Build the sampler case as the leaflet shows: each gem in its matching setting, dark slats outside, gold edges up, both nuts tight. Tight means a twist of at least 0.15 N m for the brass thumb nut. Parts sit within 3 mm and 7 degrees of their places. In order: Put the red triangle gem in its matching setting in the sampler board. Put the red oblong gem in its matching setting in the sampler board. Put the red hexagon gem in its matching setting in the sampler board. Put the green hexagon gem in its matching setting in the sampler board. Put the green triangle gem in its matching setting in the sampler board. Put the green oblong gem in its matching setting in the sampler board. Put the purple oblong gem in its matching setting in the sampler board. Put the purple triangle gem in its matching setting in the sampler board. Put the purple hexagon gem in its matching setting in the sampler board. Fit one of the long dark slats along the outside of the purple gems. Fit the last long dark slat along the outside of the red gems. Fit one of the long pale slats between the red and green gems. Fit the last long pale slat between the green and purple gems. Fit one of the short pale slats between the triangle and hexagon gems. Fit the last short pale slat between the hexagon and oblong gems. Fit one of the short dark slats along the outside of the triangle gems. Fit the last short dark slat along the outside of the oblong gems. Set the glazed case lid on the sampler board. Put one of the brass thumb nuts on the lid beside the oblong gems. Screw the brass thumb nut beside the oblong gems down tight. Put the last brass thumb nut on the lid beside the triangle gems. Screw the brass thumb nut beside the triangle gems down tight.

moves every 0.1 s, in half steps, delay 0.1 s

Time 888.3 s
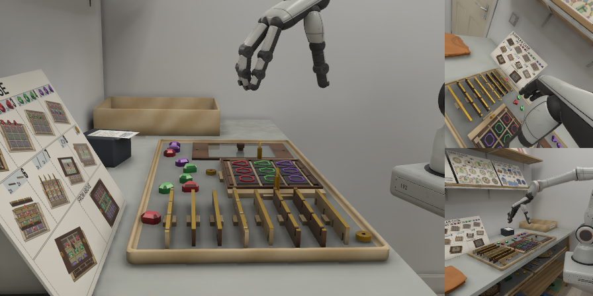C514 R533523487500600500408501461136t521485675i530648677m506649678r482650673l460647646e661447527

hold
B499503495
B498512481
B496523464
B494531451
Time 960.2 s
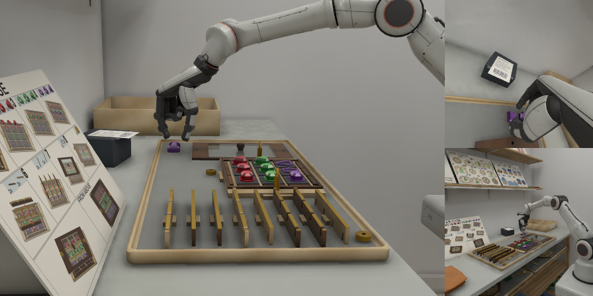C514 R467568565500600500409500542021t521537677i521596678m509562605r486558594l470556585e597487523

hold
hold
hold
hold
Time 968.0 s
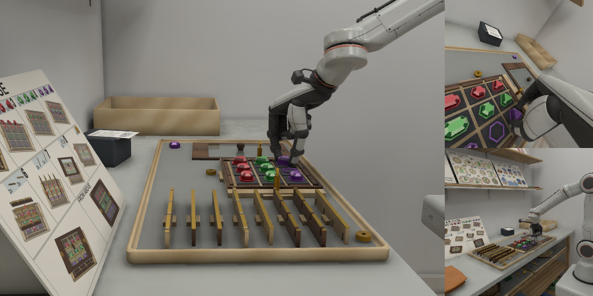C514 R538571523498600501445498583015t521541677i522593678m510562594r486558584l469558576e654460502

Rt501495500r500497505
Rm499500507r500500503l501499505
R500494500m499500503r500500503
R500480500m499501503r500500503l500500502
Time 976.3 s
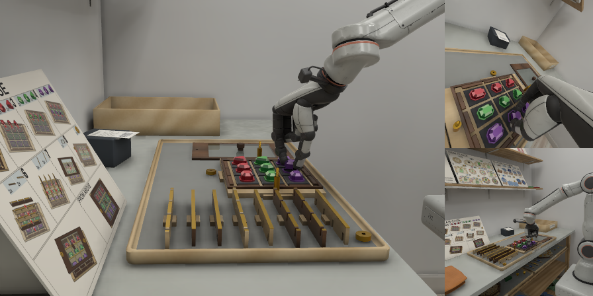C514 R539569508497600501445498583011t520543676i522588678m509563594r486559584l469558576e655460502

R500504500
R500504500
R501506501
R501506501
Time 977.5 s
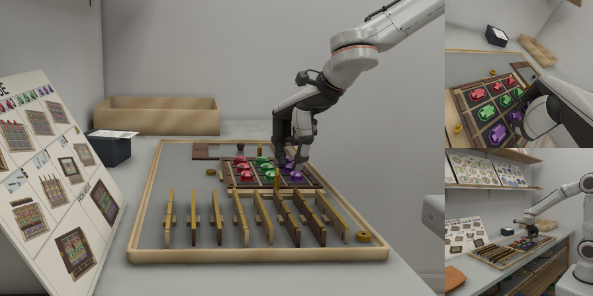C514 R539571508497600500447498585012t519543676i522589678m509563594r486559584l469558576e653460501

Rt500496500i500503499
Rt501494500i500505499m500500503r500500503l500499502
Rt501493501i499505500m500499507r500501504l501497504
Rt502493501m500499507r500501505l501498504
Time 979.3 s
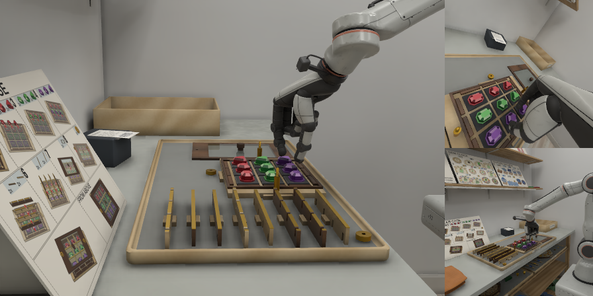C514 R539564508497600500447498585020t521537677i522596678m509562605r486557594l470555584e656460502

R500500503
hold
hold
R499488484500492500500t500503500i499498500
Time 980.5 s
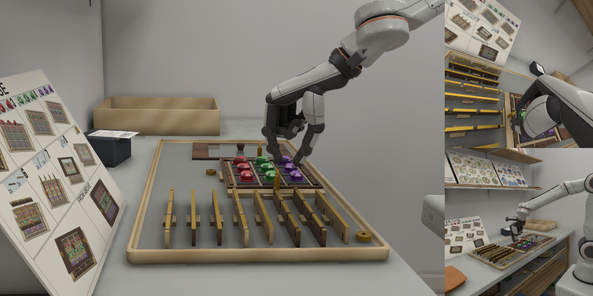C514 R532558470494600503407494536007t521546676i522587678m509562605r486557594l469556584e657460502

R484530397499446504500t500501500i500499500m499500500r499500500l501500500
R489532424497460503500t500501500i500499500m499500500r500500499
R493522453494476503500t500503499i500497499m500500497r500501497l500500498
R497510480t500499500i501500500m500500501r500500501l500500501
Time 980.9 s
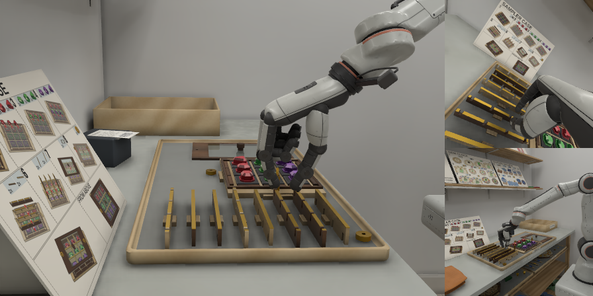C514 R529564449492600502400492502005t521548676i522585678m508562605r486557593l470556584e651461499

R500504497496498501500t500503499i501497499m500500499r500500499l500500499
Rm500500496r500501496l501501497
Rr500500496
Rm500500495r500500496l501501496
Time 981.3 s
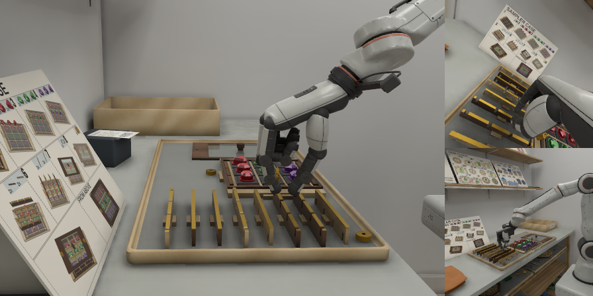C514 R529565448491600500400491500000t522550675i523582677m509562601r486558590l470557581e650461498

Rm500500496r500501496l500501497
R501506501i499500500m500500496r500501496l500501497
R501520501m500500496
R501528501500498500500r499501498
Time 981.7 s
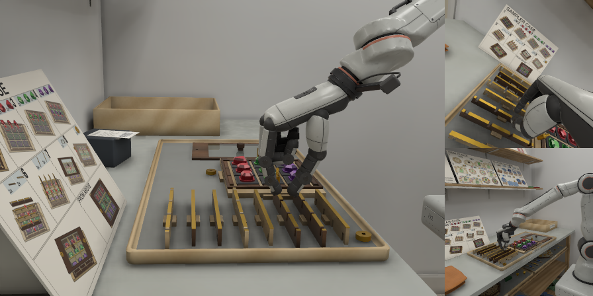C514 R529566448491600500400491500000t522551675i523581676m509562596r486558585l469558577e650461498

R501528501i500501500l501500499
R500522503t500497501i500505501m499499511r500499509l501498508
R500514503t500501500i501501500m499499508r500499507l501498506
R501506501m499500502r500500502l500499501
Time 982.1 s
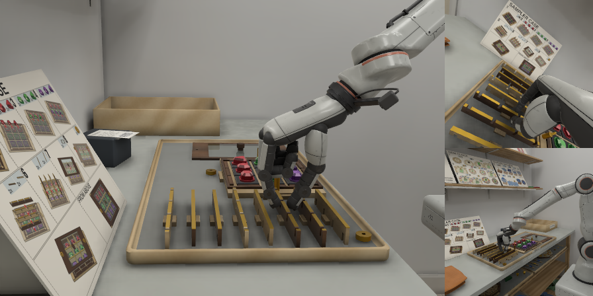C514 R529572448492600500400492499001t521550676i523584677m508561601r486558589l470556581e647461497

Rm500500496r500500496l501500496
Ri500499500m500500495r500500496l501501496
Rm500500496r500501496l501501497
Rm500501496l500501498
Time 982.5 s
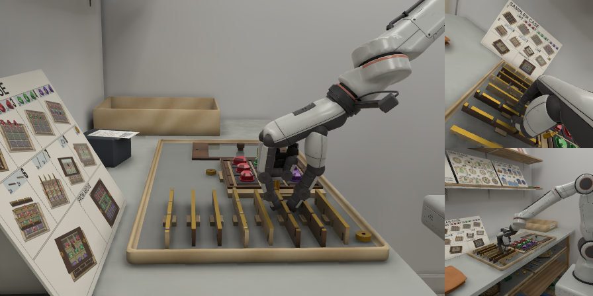C514 R529573448491600500400491499000t522552675i524581676m508562598r486558587l470557578e647461497

Rr500501498l500501498
hold
Rr499501499
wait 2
Rt500501502i500501502m499499511r500498510l501497509
hold
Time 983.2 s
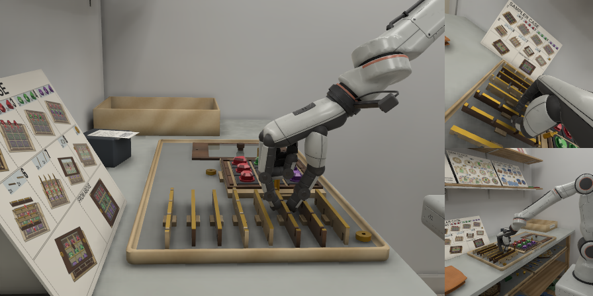C514 R529573448491600500400491499000t522552675i524581677m508563595r485559584l469558576e647461497

Rt500502501i500499501
Rt500506500i500495500
Rt500506500i500495500
Rt500505500i500495500m501500500
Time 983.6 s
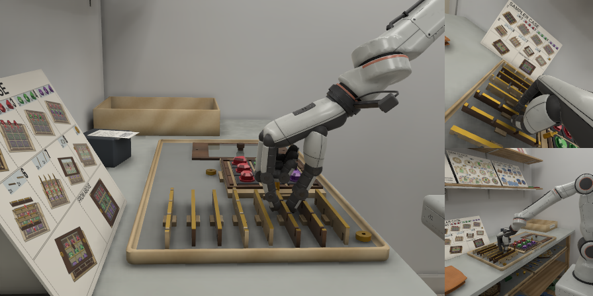C514 R529573448491600500400491499000t522554677i524581679m507562606r486557594l470555585e647461497

R500496503t500504498i500496498m501500499r500500499l500501499
R500494503t501509496i501490496m501500496r500500496l501501497
R501486501t501515494i501485494m501500495l501501496
R501474501i502485495m501500495r500500496l501501496
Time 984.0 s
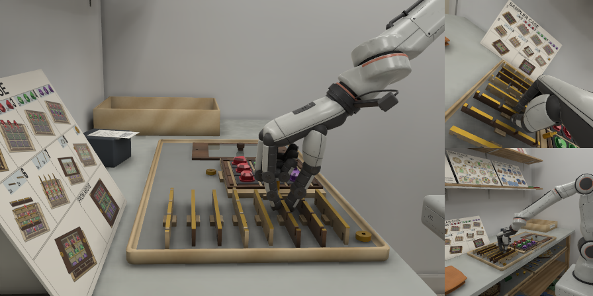C514 R529572448491600500400491499000t521556677i524579678m508562604r486557592l470556584e647461497

R503454503m500500495r500500496l501501496
R503430506m500500496r500501496
R506416523t502515495m500500496r500501496l500501497
R513424547m500500496r500501496l500501497
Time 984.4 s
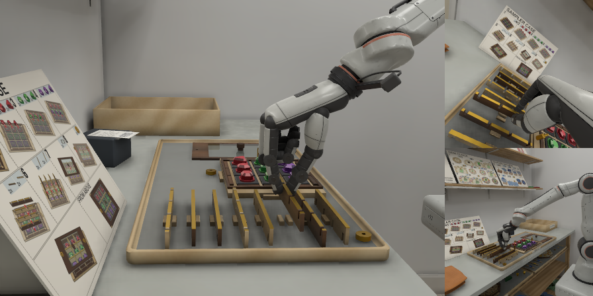C514 R529562448491600500400491499000t521556676i524578678m509562597r486557587l470557578e651461499

R520446574m500500496r500501496l500501497
R526472599m500500496r500501496l500501497
R528490610m500501496l500501497
R530498615r499502498
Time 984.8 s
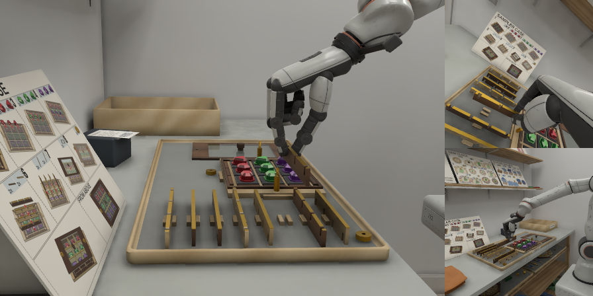C514 R533550464491600499400491499000t521556676i524578678m509562593r486559582l469558575e664461505

R530500617
R530502615m500501499r499502498
R530510615
R530526617
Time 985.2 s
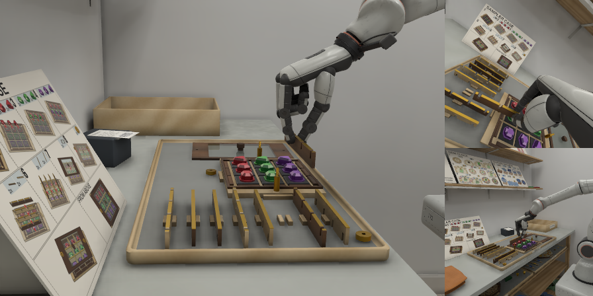C514 R539550488491600499400491499000t521556676i524578678m509563590r485560580l469559573e677463504

R526546605503500500500
R521566583
R514566559
R507548533
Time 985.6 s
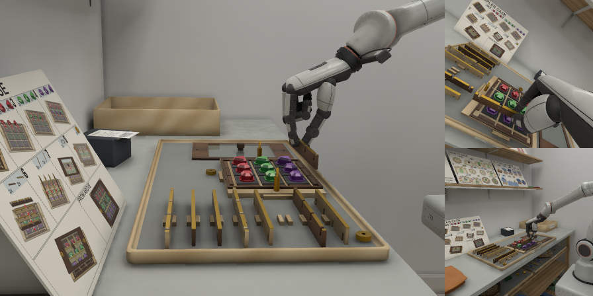C514 R545559510490600498400490499000t521556676i524578678m509564589r485561579l469559572e679463498

R504526513
hold
hold
R500500500
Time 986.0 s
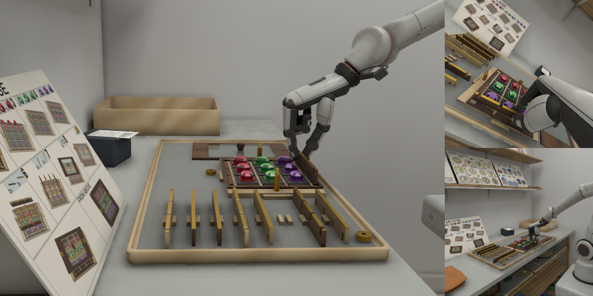C514 R546566514491600499400491499000t521556676i524578678m509564589r485561579l469559572e676462498

hold
R500502500499502501500
R501506501496508501500
R501508501493508501500
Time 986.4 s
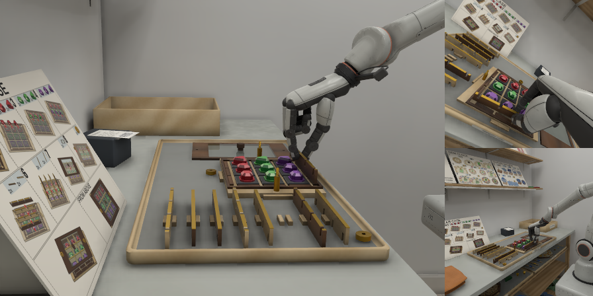C514 R546567514491600499400491500000t521556676i524578678m509564589r485561579l469559572e676462498

R503506500
R501506501
R500506500
R500508500
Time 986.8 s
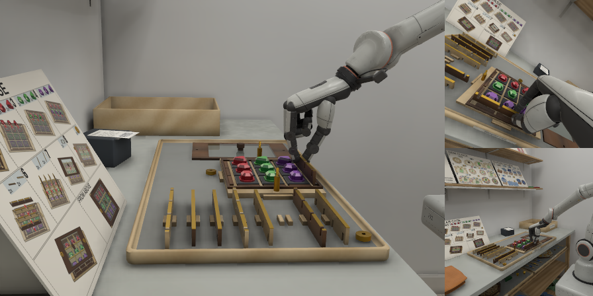C514 R546568514490599496401490503000t521556676i524578678m509564589r485561579l469559572e676462498

R500510500
R500508500
hold
hold
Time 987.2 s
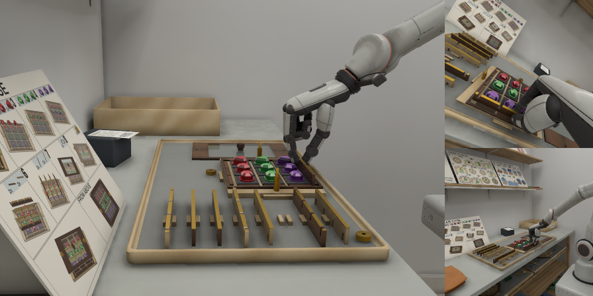C514 R546570514490599496401490503000t521556676i524578678m509564589r485561579l469559572e675462498

Rt501507498i501493498
Rt500499500i500499500
Ri500501500
Rt500499500i500501500
Rt500499500i500502500
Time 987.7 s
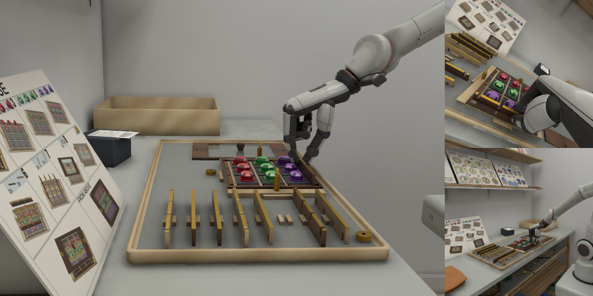C514 R546570514490599496401490503000t521554677i523579679m509564589r485561579l469559572e675462498

Rt500498500i499503500
Rt501494499i499506499m500498504r500498505l501498504
Rt501495500i499504500m500499505l500498504
Rm500498511r501496506l501498508
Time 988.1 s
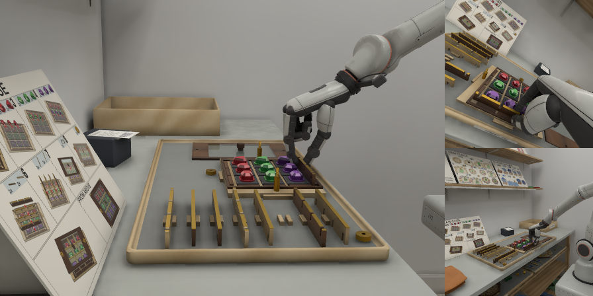C514 R546570514490599496401490503000t521552676i523582678m509563590r485560581l469558573e674462498

Rr500499507l501499506
R501492501m500501506r500499506
R501480501m500500503r500501505l500500502
R501466499m500500503r500500503l500500502
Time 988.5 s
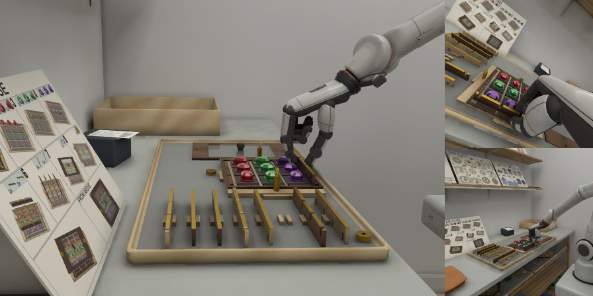C514 R546570514490599496401490503004t521548677i523585679m509562601r486557590l469556581e675462498

R500456494r500500503
R497460477m499500502l501500502
R496480453l501499501
R494494429501498499500m500500501l501499501
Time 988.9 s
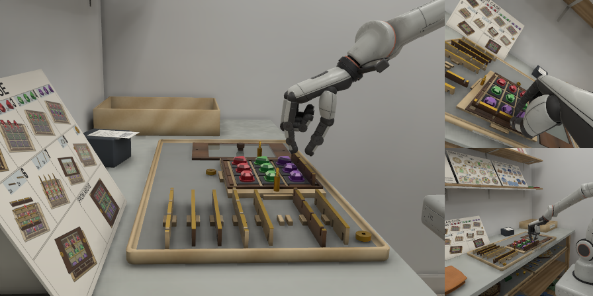C514 R546562512490599496401490504004t521548677i522585679m509562604r486557593l469556584e680463497

R491498412
R491498401
R491500395500498500500
R491500393
